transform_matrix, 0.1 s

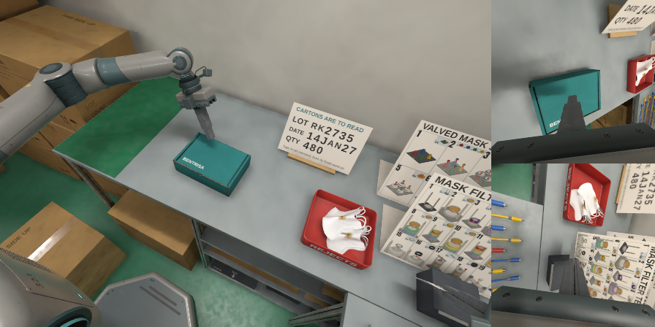R 524 -771 183, 53 3 -85, 85 6 53, 0. L 686 -9 132, -13 -44 -89, 4 -90 44, 0. Base. Camera 213 -359 750, 55 23 -80, 47 -88 7
right matrix: -0.064 0.847 0.528 0.524 0.998 0.058 0.027 -0.771 -0.008 0.529 -0.849 0.183; gripper: 0.000
left matrix: 0.991 0.039 -0.130 0.686 -0.022 -0.899 -0.438 -0.009 -0.134 0.436 -0.890 0.132; gripper: 0.000
base: 0.000 0.000 0.000

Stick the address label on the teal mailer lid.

right matrix: -0.065 0.847 0.528 0.539 0.998 0.054 0.036 -0.695 0.002 0.529 -0.848 0.184
left matrix: 0.991 0.039 -0.131 0.686 -0.022 -0.900 -0.436 -0.010 -0.135 0.435 -0.890 0.132
